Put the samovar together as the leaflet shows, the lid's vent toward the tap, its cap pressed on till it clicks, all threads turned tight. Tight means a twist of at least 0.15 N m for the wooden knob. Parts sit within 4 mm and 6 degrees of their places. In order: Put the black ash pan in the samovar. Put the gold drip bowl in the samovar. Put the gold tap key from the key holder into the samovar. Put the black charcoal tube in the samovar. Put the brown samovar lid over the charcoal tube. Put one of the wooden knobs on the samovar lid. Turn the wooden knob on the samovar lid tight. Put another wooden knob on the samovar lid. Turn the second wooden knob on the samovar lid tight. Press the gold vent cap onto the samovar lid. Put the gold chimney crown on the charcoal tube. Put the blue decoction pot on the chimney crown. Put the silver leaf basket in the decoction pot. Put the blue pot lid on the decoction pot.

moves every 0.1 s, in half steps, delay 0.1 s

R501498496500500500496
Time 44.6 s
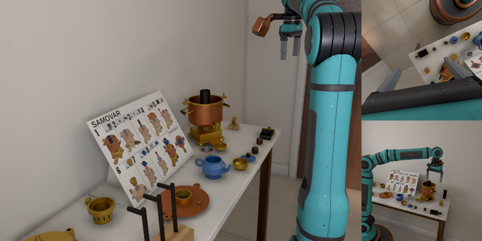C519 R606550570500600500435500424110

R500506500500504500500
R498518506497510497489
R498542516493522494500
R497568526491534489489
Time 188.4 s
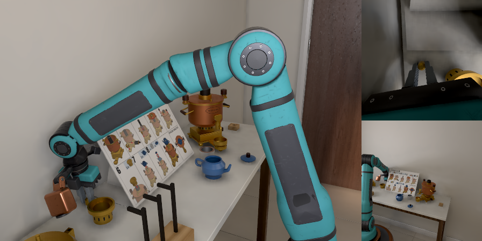C519 R419641461505598517597500475018

R501462496
R488444470
R477436440498504499500
R480432414498520499500
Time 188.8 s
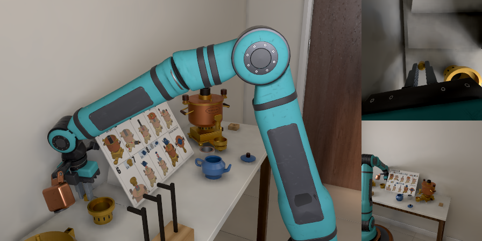C519 R417633456504599516597500475017

R503430407498536499500
R552424433500550500500
R597420465500556500500
R628420494500556500500
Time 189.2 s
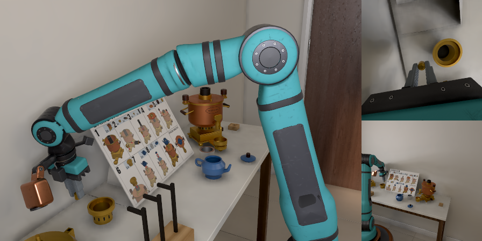C519 R424621445508599515586500450017

R643422508500556500500
R643424515500556500500
R645426517500556500500
R644426525500556500500
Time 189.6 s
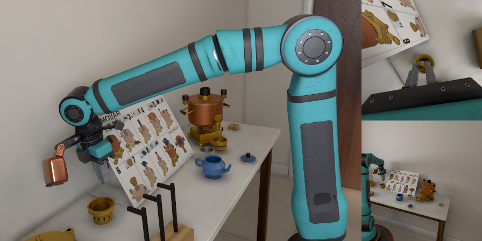C519 R447609448512599511566501425017

R641430537501556498500
R636436556499558498500
R627442574499560498500
R614450598501562498500
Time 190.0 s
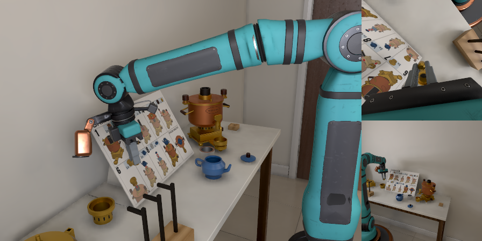C519 R467599455515599507542500409017

R602458613501560498500
R587466628501558498500
R579474636501556498500
R573476641502556499500
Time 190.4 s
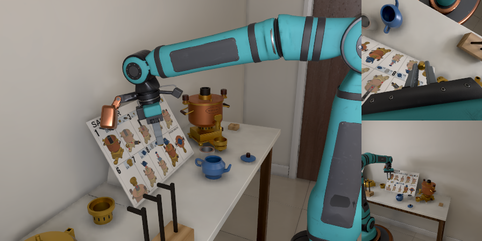C519 R483593477517599500505499400017

R570478644502556499500
R568478643502554499500
R568480643502554499500
R568480643502554499500
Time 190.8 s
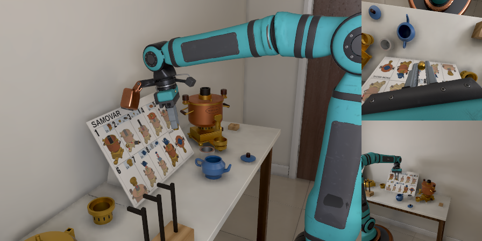C519 R493590497516599495478499402017

R568480645502554499500
R568478645502554499500
R568480645501554498500
R568480643501554498500
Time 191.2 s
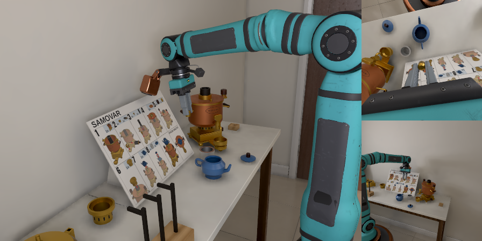C519 R505587523514599490446499416017

R568480645501554498500
R568480645502554499500
R568480645502554499500
R566480645501554498500
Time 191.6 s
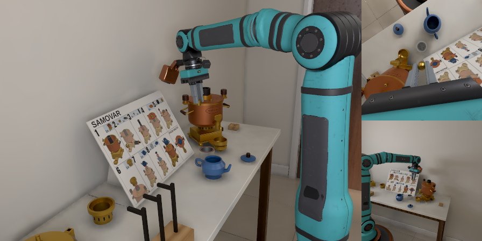C519 R514584543511598487425499434017

R564482642501554498500
R561490631501548498500
R552502612501542498500
R535516576502528501500
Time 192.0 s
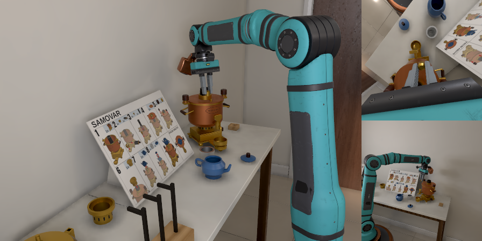C519 R524582565507598483409499458017

R519528543
R508524515
R503516503
hold
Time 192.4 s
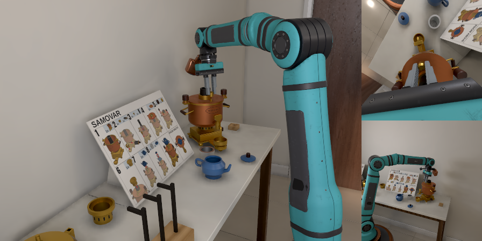C519 R527586570506599484407499464017

hold
hold
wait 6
R497498495
hold
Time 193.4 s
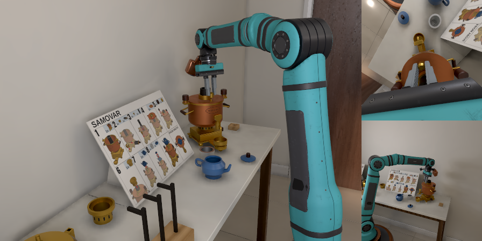C519 R526586570506599484407499464017

hold
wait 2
R499502496
R499508496
R499512498
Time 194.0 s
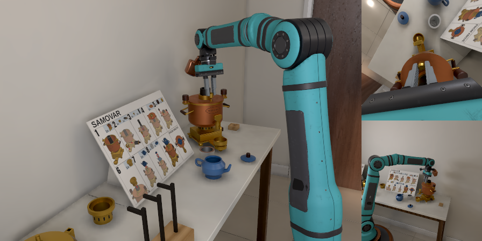C519 R526587570506599484407499464017

R501514498
R501516498
R501514498
R499512496
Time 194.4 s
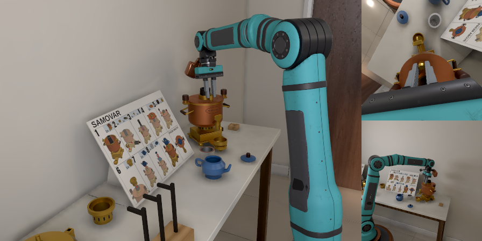C519 R526590570506599484407500464017

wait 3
R501502496
R501506496
R501510496
R499514496
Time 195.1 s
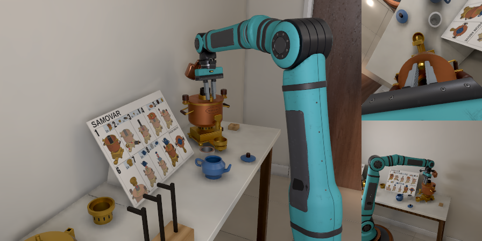C519 R526591570506599484407500464017

hold
R499514496
hold
R499514496498502499500
hold
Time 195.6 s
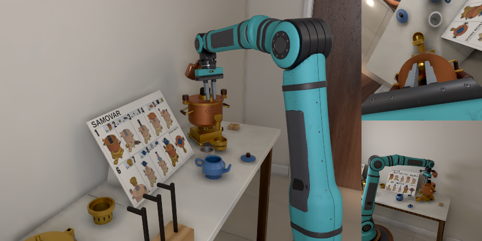C519 R526591570506599484407500464017

hold
R499514496500500500500
hold
R499508496
R499500496
R499496496
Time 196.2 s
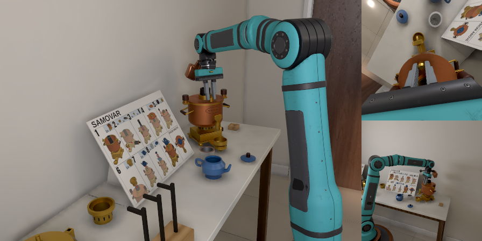C519 R526591570506598484407500464017

R499492496
hold
R499490496
hold
hold
R499490496500500500511
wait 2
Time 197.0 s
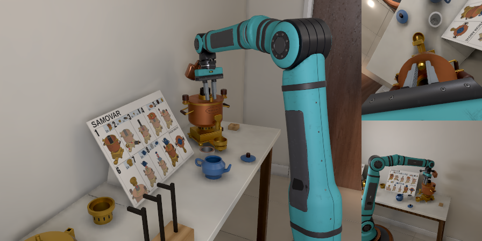C519 R526590570507598484407500464028

hold
hold
hold
R501480496
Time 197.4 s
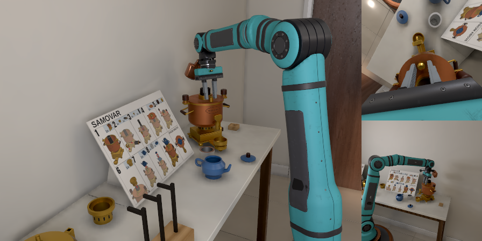C519 R526590570506598484407500464028

R498460493500498500503
R489444474502492501500
R473442449501482502509
R454462411503468503500
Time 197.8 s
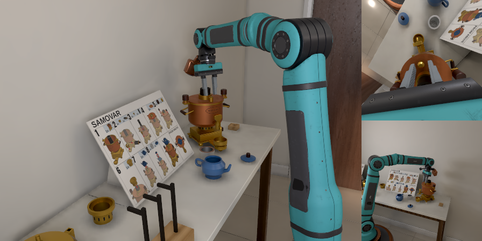C519 R524582566507599484409500459037

R439484384503458503506
R429502366504452501500
R425510359503450503506
R425512359503448503500
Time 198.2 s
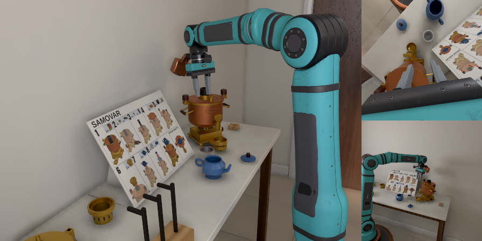C519 R514582548509599488421500439049

R423514358503448505505
R423512358503448505500
R423512358503450505506
R423512356502450507500
